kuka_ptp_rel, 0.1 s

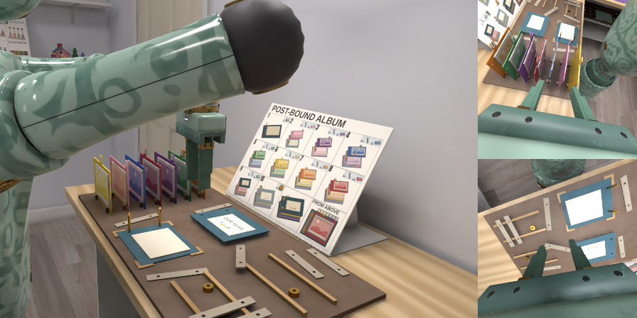R joints 130 36 -102 118 -101 101 -128, 430 -124 182, 0 0 -100, 7 100 0, 45. L joints 30 94 -12 103 -72 100 -109, 415 373 190, 1 -71 -71, -100 -1 0, 51. Torso joints 219. Camera 111 -741 401, 53 81 -25, 84 -54 5

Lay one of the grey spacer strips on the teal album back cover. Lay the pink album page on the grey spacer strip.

R: PTP_REL {A1 -2.38, A2 1.03, A3 -1.17, A4 2.78, A5 -2.47, A6 -2.03, A7 4.68}
R: GRIP(35.1)
L: PTP_REL {A1 -0.35, A2 -0.15, A3 -0.76, A4 -0.01, A5 0.16, A6 -0.89, A7 -0.25}
L: GRIP(26.1)
